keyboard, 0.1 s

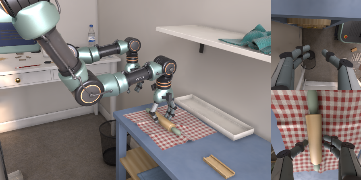R 131 498 878, 5 100 5, 86 -7 51, 41, tips 0 -30 146, 12 29 147, -12 29 147. L 3 482 1142, 5 100 -5, -88 2 -48, 31, tips 0 25 146, 12 -23 147, -12 -24 147. Base. Camera 529, 1 39 92, 100 -3 0

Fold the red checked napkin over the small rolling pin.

R> d1 r12 s2
